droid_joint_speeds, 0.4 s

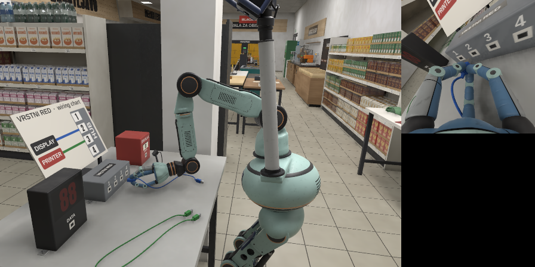R joints -30 57 124 -10 -86 153, 448 348 60, 74 65 -18, 12 -39 -91, 4, tips 0 -13 147, 4 2 144, -9 9 147. Torso joints 274. Base. Camera -285 1218 599, 42 -86 -29, -90 -44 2

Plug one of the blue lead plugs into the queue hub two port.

[0.03, 0.06, -0.19, -0.03, 0.13, 0.02, 1.00, 0.000, 0.000, 0.000, 0.000, 0.000, 0.000, 0.000, 0.000, 0.000, 0.000, 0.000, 0.000, 0.000]
